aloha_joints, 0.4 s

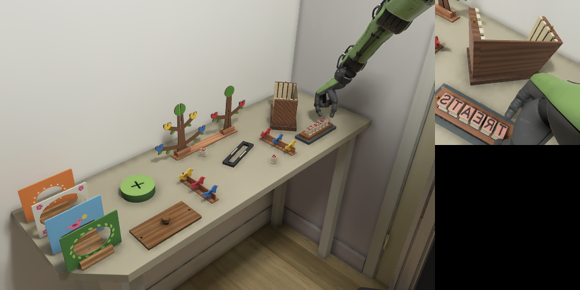R joints -54 41 31 30 120, -150 -596 63, 14 31 -94, 17 -94 -29, 19, tips 15 23 124, 15 71 125, 7 43 74, -10 40 66. Torso joints 899. Base. Camera 1010 310 818, -50 -68 -54, -81 58 2
[-0.944, 0.710, 0.540, 0.521, 2.089, 0.20, 0.015, 0.023, 0.124, 0.015, 0.071, 0.125, 0.007, 0.043, 0.074, -0.010, 0.040, 0.066, 0.899, 0.000, 0.000, 0.000]

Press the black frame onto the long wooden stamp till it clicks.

[-0.946, 0.711, 0.541, 0.523, 2.091, 0.23, 0.015, 0.018, 0.126, 0.015, 0.077, 0.126, 0.007, 0.043, 0.074, -0.010, 0.040, 0.066, 0.899, 0.000, 0.000, 0.000]
